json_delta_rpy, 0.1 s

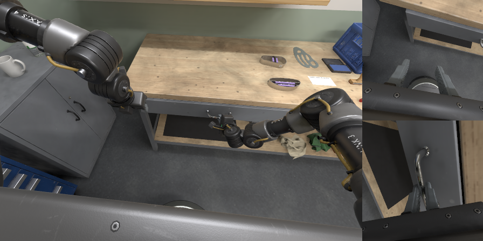R 634 -161 50, 86 14 -50, 50 1 86, 12. L 476 214 274, 41 0 -91, 0 -100 0, 56. Base. Head 6 54. Camera 122 8 712, 58 6 -81, 10 -100 0

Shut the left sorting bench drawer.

{"right": {"position": {"x": 10.1, "y": 0.0, "z": 0.2}, "rotation": {"roll": 0.0, "pitch": -1.3, "yaw": -0.1}, "grip": 0.00}}
